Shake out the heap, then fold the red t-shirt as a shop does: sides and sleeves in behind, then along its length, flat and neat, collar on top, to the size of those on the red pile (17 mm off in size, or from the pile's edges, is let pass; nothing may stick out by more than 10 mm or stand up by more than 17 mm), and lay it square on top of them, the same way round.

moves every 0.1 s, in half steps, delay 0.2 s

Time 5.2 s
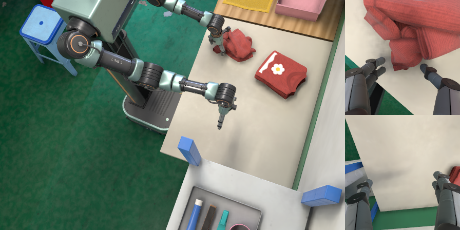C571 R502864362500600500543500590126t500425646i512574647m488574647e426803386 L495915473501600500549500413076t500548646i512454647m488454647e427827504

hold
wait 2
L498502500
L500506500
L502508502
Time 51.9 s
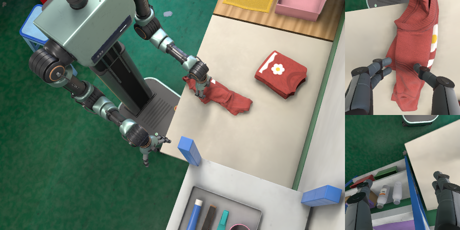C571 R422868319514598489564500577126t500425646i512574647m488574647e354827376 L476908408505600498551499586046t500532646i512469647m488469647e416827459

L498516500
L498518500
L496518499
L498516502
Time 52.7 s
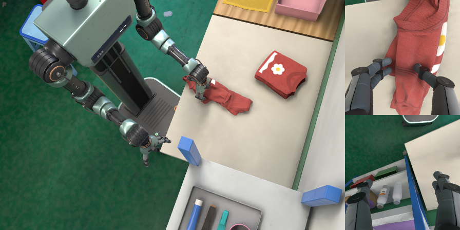C571 R422868319514598489564500577126t500425646i512574647m488574647e354827376 L476915408505600498551499586046t500532646i512469647m488469647e418827458

hold
Lt500493499i500505499m500506499
Lt500486497i500510498m500510498
Lt500482495i500514497m500514497
Lt500485495i500513497m500512497
Lt500492499i500508499m500508499
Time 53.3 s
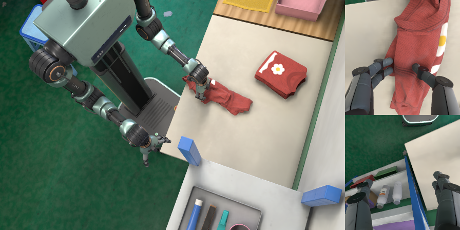C571 R422868319514598489564500577126t500425646i512574647m488574647e354827376 L476915408505600498550499587036t500527645i512473646m488473646e418827458

Lt500498501i500503500m500503500
Lt500503502i500499501m500499501
Lt500508503i500495502m500495502
Lt500510503i500493502m500493502
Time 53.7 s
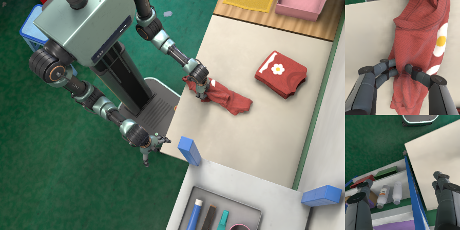C571 R422868319514598489564500577126t500425646i512574647m488574647e354827376 L476915408505600498550499587012t500513642i512484644m488484644e418827458

Li500494502m500494502
Lt500505501i500496501m500496501
Lt500501500i500499500m500499500
Lt500495499i500504499m500504499
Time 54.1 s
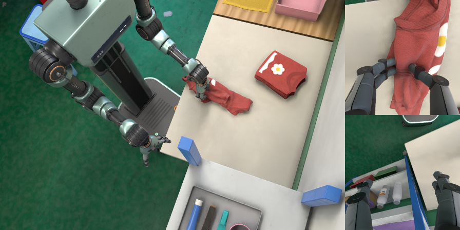C571 R422868319514598489564500577126t500425646i512574647m488574647e354827376 L476915408505600498550499587027t500522645i512479646m488479646e418827458

Lt500489497i500508498m500508498
Lt500484494i500512496m500512496
Lt500483494i500513496m500513496
Lt500487495i500511497m500511497
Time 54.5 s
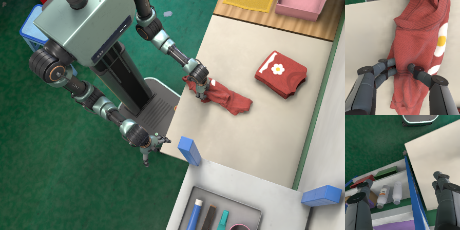C571 R422868319514598489564500577126t500425646i512574647m488574647e354827376 L476915408505600498550499587017t500517643i512482645m488482645e418827458

Lt500490496i500510497m500510497
Lt500493498i500508498m500508498
Lt500491496i500509497m500509497
Lt500490496i500510497m500509497
Lt500487494i500512496m500511496
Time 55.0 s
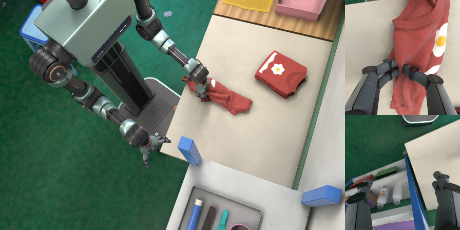C571 R422868319514598489564500577126t500425646i512574647m488574647e354827376 L476915408505600498550499587000t500507641i512490644m488492644e418827458

Lt500486493i500513495m500512495
Lt500485492i500514494m500513494
Lt500484492
hold
Li500514494
Lm500514494
Li500515493
Lt500484491
Lm500515494
Li500515493
hold
Lt500483491
hold
Li500516493m500515493
hold
hold
Lt500482490
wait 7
L500494502
L500488502500498500500
L499478504500494502500
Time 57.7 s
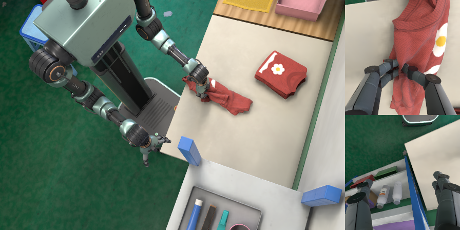C571 R422868319514598489564500577126t500425646i512574647m488574647e354827376 L476915408505600498550499587000t500506642i512491645m488492645e418827458

L499470508500490502500
L500464512502486502500
L500462514501486504500
L501462516501486504500
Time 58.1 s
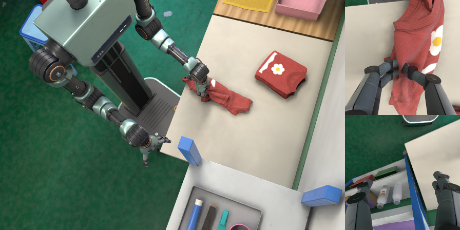C571 R422868319514598489564500577126t500425646i512574647m488574647e354827376 L476911408504600498546500589000t500506642i512491645m488492645e417827459

L501468518501484504500
L501472520499480504500
L502476523500476502500
L504478527500472500500
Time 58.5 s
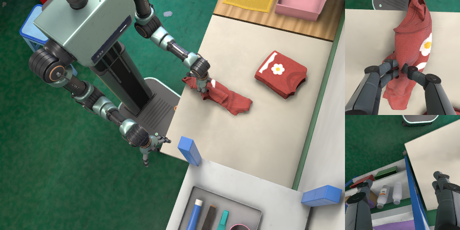C571 R422868319514598489564500577126t500425646i512574647m488574647e354827376 L476904411501600500536500593000t500506642i512491645m488492645e417827462

L501480529500470500500i500516492
L501482533500468500500
L502482535500468500500
L504484537500468500500
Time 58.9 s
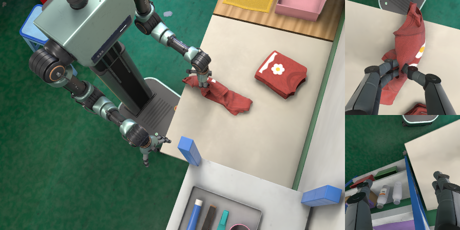C571 R422868319514598489564500577126t500425646i512574647m488574647e354827376 L477899417500600500517500599000t500506642i512492645m488492645e416827467

L504488537500468502500
L504492539500466502500
L504496537500468500500m500516492
L504500535500468500500
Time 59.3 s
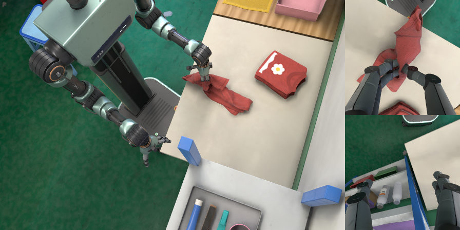C571 R422868319514598489564500577126t500425646i512574647m488574647e354827376 L478896424500600499493501600000t500506642i512492645m488492645e417827475

L502502537502468500500
L504504539502466500500
L506506537500466500500
L504510537500468500500
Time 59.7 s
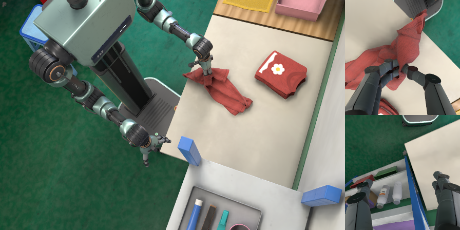C571 R422868319514598489564500577126t500425646i512574647m488574647e354827376 L479896432500600500469500595000t500506642i512492645m488492645e419826483

L504512539500470500500
L504512537500470500500
L503512531500474500500
L502510523500482500500
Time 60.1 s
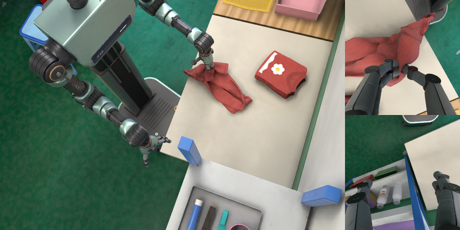C571 R422868319514598489564500577126t500425646i512574647m488574647e354827376 L481898440500600500447500585000t500506642i512492645m488492645e422824491

L502504514500490498500
L499502506
L498500502500498500500
L498498500
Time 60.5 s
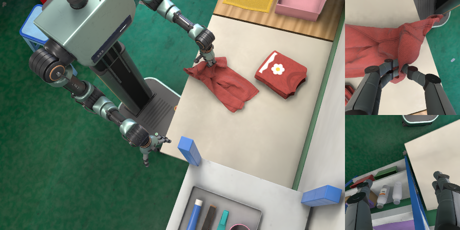C571 R422868319514598489564500577126t500425646i512574647m488574647e355827376 L482901445500600500435500576000t500506642i512492645m488492645e423823495

hold
hold
hold
hold
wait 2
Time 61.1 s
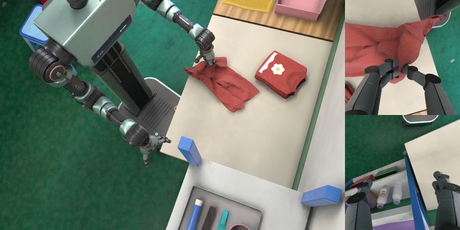C571 R422868319514598489564500577126t500425646i512574647m488574647e355827376 L482901445500600500435500576000t500506642i512492645m488492645e423823495

hold
L499502504500502500500
L501510508500504500500
L504520513500508500500
L507528519500510498500
L508532524500512498500
L508534524500514500500
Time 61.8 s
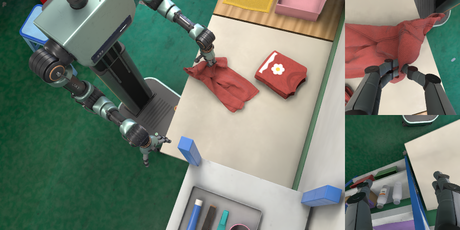C571 R422868319514598489564500577126t500425646i512574647m488574647e355827376 L482903446499600500437500578000t500506642i512492645m488492645e424823495

L509532522498514500500
L507530519498512500500
L506522515500508500500
L502514511500506500500
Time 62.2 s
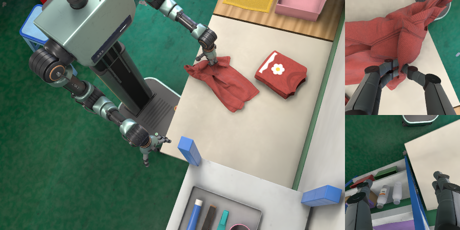C571 R422868319514598489564500577126t500425646i512574647m488574647e355827376 L485911451500600500445500584000t500506642i512492645m488492645e426822496

Lt500488494i500511495m500511495
Lt500501500i500501499m500500499
Lt500510503i500493501m500493501
Lt500512503i500492501m500492501
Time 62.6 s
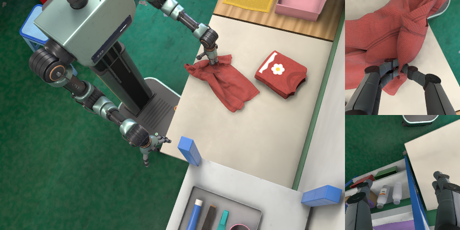C571 R422868319514598489564500577126t500425646i512574647m488574647e355827376 L486914454500600500449500586000t500506642i512492645m488492645e428822496

Lt500512503i500492502m500492502
Lt500505501i500496501m500496501
Lt500501500i500499500
Lt500502500i500497500m500497500
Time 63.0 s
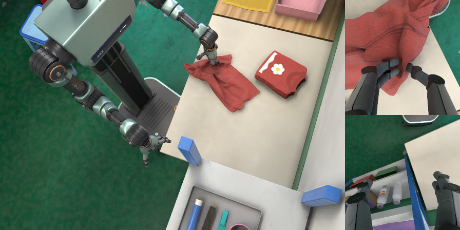C571 R422868319514598489564500577126t500425646i512574647m488574647e355827376 L486914454500600500449500586015t500517645i512485646m488485646e428822496

hold
Li500498500
hold
Lt500503500i500497500m500497500
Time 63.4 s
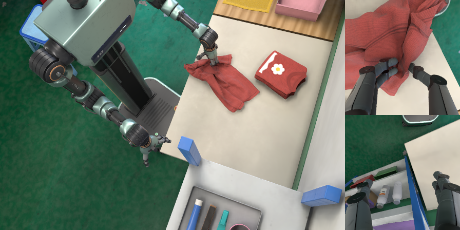C571 R422868319514598489564500577126t500425646i512574647m488574647e355827376 L486914454500600500449500586021t500520646i512481647m488482647e427822496

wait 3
Lt500503500i500496500m500496500
Lt500503500
hold
hold
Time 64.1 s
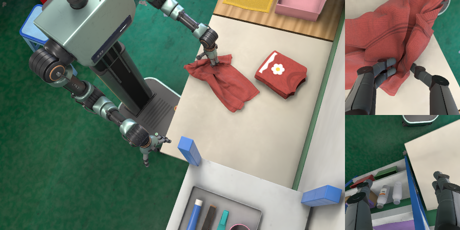C571 R422868319514598489564500577126t500425646i512574647m488574647e355827376 L486914454500600500449500586028t500523646i512478647m488478647e427822496

Lt500502500i500498500m500498500
L498494500
L498488500t500503500i500497500m500497500
L500478502
L499468504t500503500i500497500m500497500
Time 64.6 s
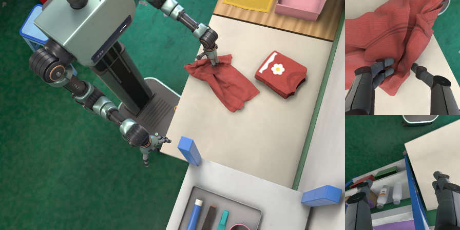C571 R422868319514598489564500577126t500425646i512574647m488574647e355827376 L486914453500600500449500586036t500527646i512474647m488474647e427822497

L499462506
L499458506t500503500i500497500m500497500
L501456508
L500458510
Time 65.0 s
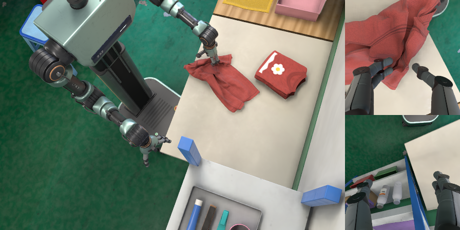C571 R422868319514598489564500577126t500425646i512574647m488574647e355827376 L486908454500600500449500586042t500530646i512471647m488471647e427821500

L498460514500494500500
L495462517500486500500
L494462525500484500500
L491464531500484500500
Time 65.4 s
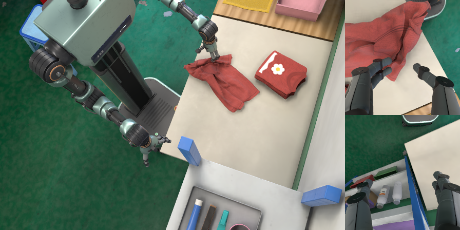C571 R422868319514598489564500577126t500425646i512574647m488574647e355827376 L486900456500600500448500585046t500532646i512469647m488469647e429818507

L487468532500486500500
L487474528500488500500
L491480521500492500500
L494488513500496500500
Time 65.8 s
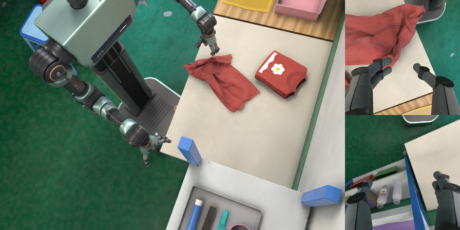C571 R422868319514598489564500577126t500425646i512574647m488574647e355827376 L485892462500600500438500579046t500532646i512469647m488469647e431811517

L495494507500498500500
L498496502
hold
hold
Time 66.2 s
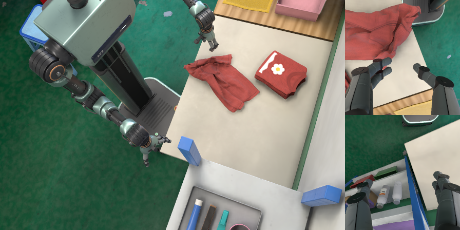C571 R422868319514598489564500577126t500425646i512574647m488574647e355827376 L483890465500600500435500576046t500532646i512469647m488469647e433806522

L498502500500504500500t500498500i500501500m500501500
L498506498498508498500t500497500i500503500m500503500
L501512496494514497500t500495499i500504499m500504499
L501518494490520496500t500497500i500504500m500504500
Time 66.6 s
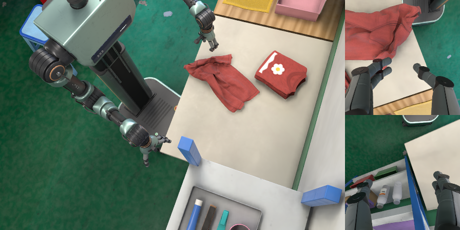C571 R422868319514598489564500577126t500425646i512574647m488574647e355827376 L484890465500600500436500577045t500532646i512469647m488469647e433806522

L501524492489526494500t500495499i500504499m500504499
L503526492489530494500t500490497i500507498m500507498
L503526492489532494500t500497500i500502500m500502500
L503526492487534494500t500493498i500505499m500505499
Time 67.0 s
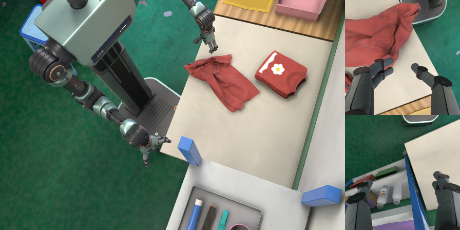C571 R422868319514598489564500577126t500425646i512574647m488574647e355827376 L484894464502600494447507585037t500527645i512473646m488473646e432807521

L501526492487532494500t500502501i500499501m500499501
L501526492487532494500t500495499i500504500m500504500
L501524492489530494500t500502502i500501501m500501501
L501524494489528494500t500497500i500503500m500503500
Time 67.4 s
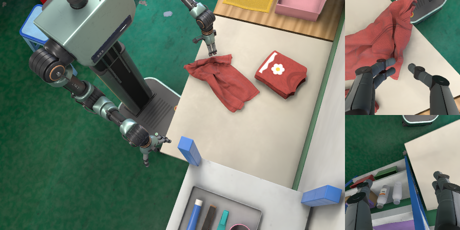C571 R422868319514598489564500577126t500425646i512574647m488574647e355827376 L485900462503599484470516594025t500520644i512478646m488478646e431808520

L501524494492516497500t500491497i500508498m500508498
L499524494t500502500i500500501m500500501
L499524494i500498501m500498501
L499524494t500507502
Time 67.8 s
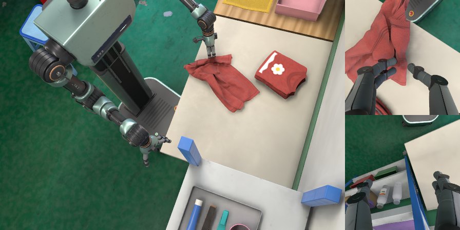C571 R422868319514598489564500577126t500425646i512574647m488574647e355827376 L486906460503597476488524596020t500518644i512481646m488481646e430810518

L497522493
L499520494t500501501
L499520496
L498516498
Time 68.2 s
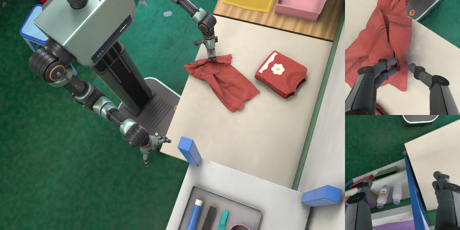C571 R422868319514598489564500577126t500425646i512574647m488574647e355827376 L486911459503597476488524596025t500522645i512479647m488479647e429814513

L496510497500502498500
L496506499
L498502500500500500500
hold
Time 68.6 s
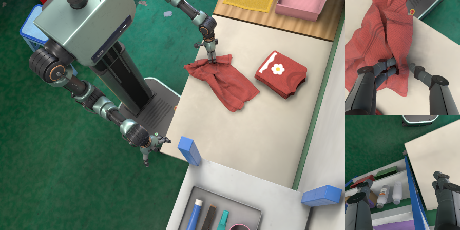C571 R422868319514598489564500577126t500425646i512574647m488574647e355827376 L486915458503597476488524596026t500522646i512479647m488479647e429816510

hold
L497496504
L497494508t500499500i500501500m500501500
L496494510t500494498i500504499m500504499
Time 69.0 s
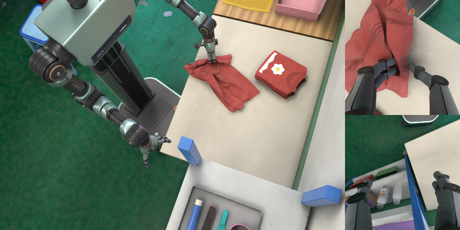C571 R422868319514598489564500577126t500425646i512574647m488574647e355827376 L486916458503597476488524596026t500522646i512479647m488479647e429816509

L496496510t500496500i500504500m500503500
L497500506t500495500i500505500m500505500
Lt500494498i500505498m500505498
Lt500498500i500502500m500503500
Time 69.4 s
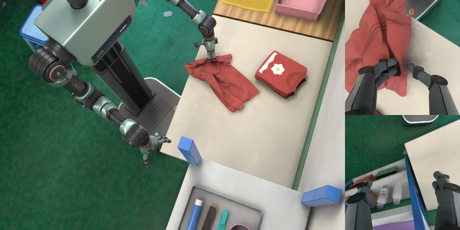C571 R422868319514598489564500577126t500425646i512574647m488574647e355827376 L486915459503597476488524596020t500518645i512482646m488482646e429815511

L498498500t500493498i500505499m500505499
Lt500486494i500511496m500511496
Lt500478488i500518492m500518492
Lt500482491i500515494m500515494
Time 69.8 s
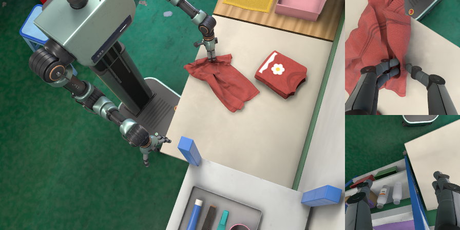C571 R422868319514598489564500577126t500425646i512574647m488574647e355827376 L486915460503597476488524596011t500514644i512486646m488486646e429815511

Lt500487493
Lt500486493i500513495
Li500514494m500512495
Lt500485492
Li500514494
Lt500484492
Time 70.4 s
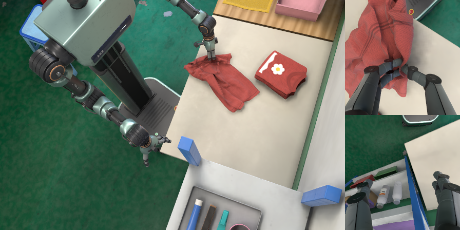C571 R422868319514598489564500577126t500425646i512574647m488574647e355827376 L486915460503597476488524596000t500505642i512492645m488493644e429815511

Lm500513494
Lt500484491i500515493
Li500516493
Lt500484491
Lm500514494
hold
hold
L496498499t500483490m500514493
Li500516492
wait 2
L499492504
L499486506500498500500
L501476508500494502500
L500464510500490502500
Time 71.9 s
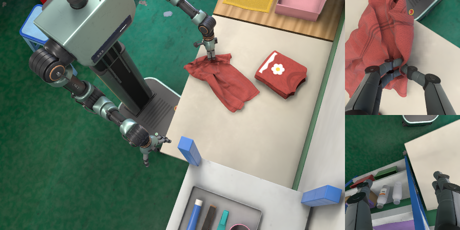C571 R422868319514598489564500577126t500425646i512574647m488574647e355827376 L486915460503597476488524596000t500505642i512492645m488494645e429815511

L503454509500490502500
L503448507500490502500
L504446503499488504500
L502442500499486504500
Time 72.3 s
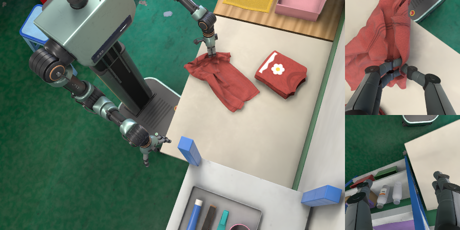C571 R422868319514598489564500577126t500425646i512574647m488574647e355827376 L487908461503597476482524595000t500505642i512492645m488494645e430811517

L503440494498486502500
L504440490494486501500
L505438483491484503500
L506438475493484503500
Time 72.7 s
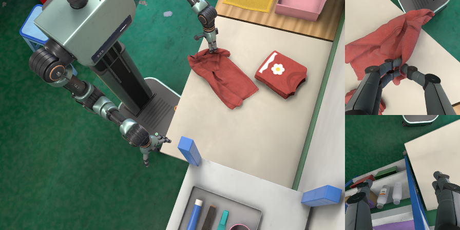C571 R422868319514598489564500577126t500425646i512574647m488574647e355827376 L488896461503597476473524593000t500505642i512492645m488494645e434803525

L506442473494486501500
L506448473494488501500
L503464480496490501500
L502476486
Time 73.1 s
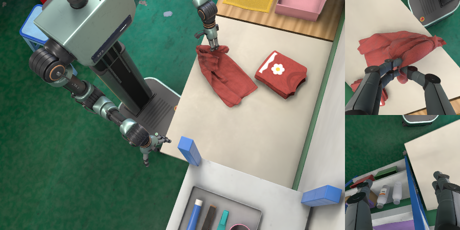C571 R422868319514598489564500577126t500425646i512574647m488574647e355827376 L490884457505596471462529588000t500505642i512492645m488494645e441795530

L499488494
hold
hold
hold
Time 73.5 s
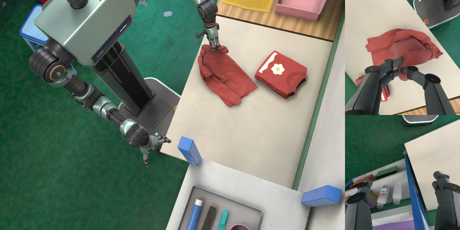C571 R422868319514598489564500577126t500425646i512574647m488574647e355827376 L490878453506595470458530586000t500505642i512492645m488494645e445792531

hold
hold
hold
hold
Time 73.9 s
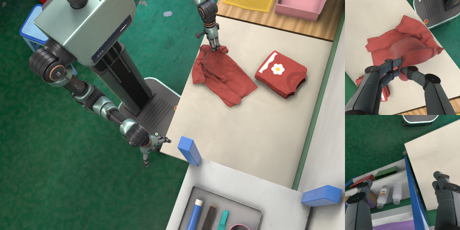C571 R422868319514598489564500577126t500425646i512574647m488574647e355827376 L490878453506595470458530586000t500505642i512492645m488494645e445792531

hold
hold
hold
hold
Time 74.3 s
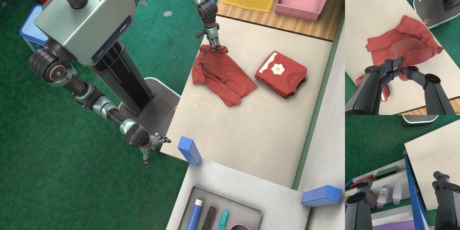C571 R422868319514598489564500577126t500425646i512574647m488574647e355827376 L490878453506595470458530586000t500505642i512492645m488494645e445792531

hold
L496496499500498500500
hold
L498498500
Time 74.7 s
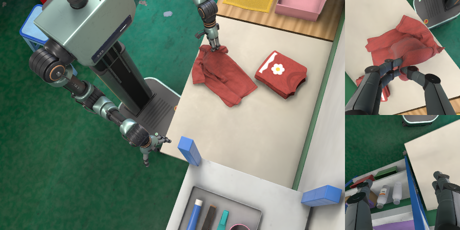C571 R422868319514598489564500577126t500425646i512574647m488574647e355827376 L490878453506595470458530586000t500505642i512492645m488494645e445792531

hold
hold
hold
hold
